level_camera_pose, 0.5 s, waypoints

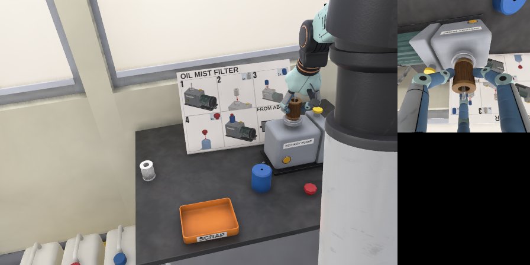R 255 448 755, -3 93 36, -89 -18 41, 40, tips 0 -28 146, 24 14 146, -25 14 146. Base. Camera 1408, -5 57 82, 100 8 0
R564612439497593536411482541040t500500500i500500500m500500500 B500500500

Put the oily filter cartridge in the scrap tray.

R564596439497593536411482541023t500512496i486492494m513493495
